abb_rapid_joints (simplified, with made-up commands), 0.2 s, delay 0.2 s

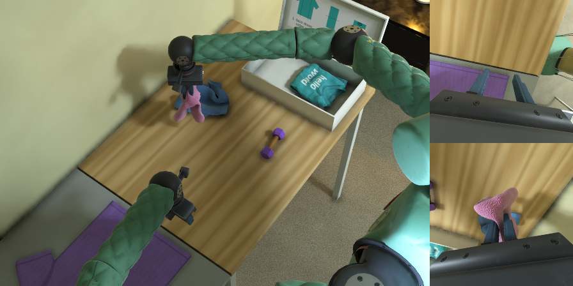R joints 71 29 -76 75 72 -90 -86, 936 -150 187, 0 -1 -100, 77 64 0, 11. L joints 90 50 -114 117 83 -59 -19, 659 181 152, 0 -18 -98, -100 -7 2, 51. Torso joints 795. Base. Camera 0 697 1670, 41 -41 -81, -75 -66 -4
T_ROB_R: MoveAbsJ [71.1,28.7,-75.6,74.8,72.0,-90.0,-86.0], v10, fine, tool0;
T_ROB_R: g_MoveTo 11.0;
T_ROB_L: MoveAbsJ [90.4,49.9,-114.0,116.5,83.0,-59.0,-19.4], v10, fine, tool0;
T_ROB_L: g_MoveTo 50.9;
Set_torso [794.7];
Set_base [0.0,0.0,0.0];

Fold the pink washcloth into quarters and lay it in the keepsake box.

T_ROB_R: MoveAbsJ [71.0,29.0,-75.5,74.7,72.0,-90.1,-85.4], v10, fine, tool0;
T_ROB_R: g_MoveTo 6.0;
